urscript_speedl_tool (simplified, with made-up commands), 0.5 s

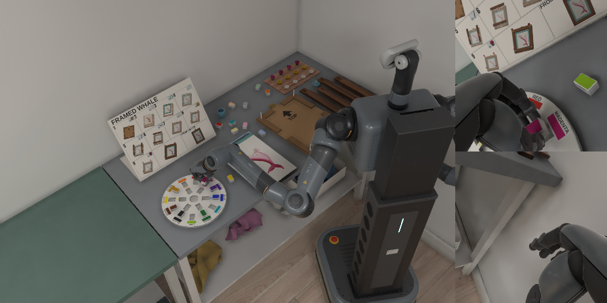R 626 1523 1422, -1 100 1, 28 -1 96, 96, tips 17 -13 122, 29 106 123, 6 107 125, -18 107 121. L -233 1409 1204, 1 100 -1, 85 -1 -53, 15, tips 17 -31 124, 25 -62 124, 6 -62 124, -14 -43 56. Base. Camera 2252, -7 72 69, 100 10 0

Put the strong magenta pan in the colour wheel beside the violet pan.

right: speedl(in_tool([0.000, 0.000, 0.000, 0.00, 0.00, 0.00]), a=5)
right: rq_move(0)
right: set_thumb([0.000, 0.000, 0.000])
right: set_index([0.000, 0.000, 0.000])
right: set_middle([0.000, 0.000, 0.000])
right: set_ring([0.000, 0.000, 0.000])
left: speedl(in_tool([0.003, 0.005, 0.014, 0.00, 0.00, 0.02]), a=5)
left: rq_move(254)
left: set_thumb([0.000, 0.000, 0.000])
left: set_index([0.000, 0.000, 0.000])
left: set_middle([0.000, 0.000, 0.000])
left: set_ring([0.000, 0.000, 0.000])
set_base([0.000, 0.000, 0.000])
